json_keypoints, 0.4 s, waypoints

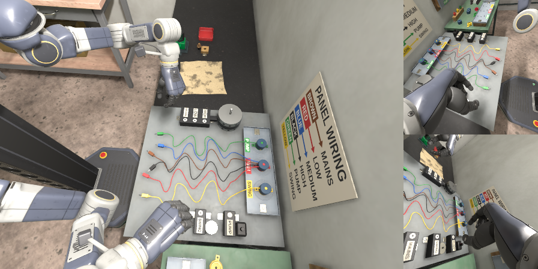R 541 -220 225, 45 13 -88, 41 85 33, 16, tips 15 24 125, 15 66 126, 6 43 74, -10 40 66, -21 39 60. L 429 182 164, -42 -7 -91, -62 75 23, 16, tips 15 -24 125, 15 -66 126, 7 -44 75, -10 -40 66, -21 -39 60. Base. Camera 577 -251 752, 0 46 -89, 100 5 3
{"right": {"points": [486.0, -235.1, 330.7, 533.2, -235.3, 219.0, 547.9, -204.7, 230.9], "thumb": [15.3, 23.7, 124.8], "index": [15.3, 66.0, 125.8], "middle": [5.9, 43.3, 74.3], "ring": [-9.6, 39.8, 66.3], "little": [-21.4, 39.0, 59.9]}, "left": {"points": [478.7, 189.7, 272.5, 417.6, 195.3, 167.8, 439.9, 168.4, 159.5], "thumb": [15.2, -23.8, 124.8], "index": [15.1, -65.6, 125.8], "middle": [6.5, -43.8, 74.7], "ring": [-10.3, -40.1, 66.1], "little": [-21.0, -38.8, 60.0]}, "base": [0.0, 0.0, 0.000]}

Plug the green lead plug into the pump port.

{"right": {"points": [465.8, -294.7, 274.0, 529.9, -270.9, 174.6, 528.7, -247.2, 182.6], "thumb": [15.3, 30.2, 123.7], "index": [16.0, 60.3, 124.7], "middle": [5.9, 43.4, 73.3], "ring": [-9.7, 40.8, 65.3], "little": [-21.3, 39.0, 58.9]}, "left": {"points": [479.7, 141.3, 174.0, 410.3, 145.4, 75.4, 417.6, 120.4, 72.6], "thumb": [15.1, -29.6, 123.9], "index": [15.4, -60.9, 124.1], "middle": [6.5, -43.8, 73.6], "ring": [-10.3, -40.2, 65.1], "little": [-20.8, -38.8, 58.9]}, "base": [-0.1, 0.0, 0.000]}
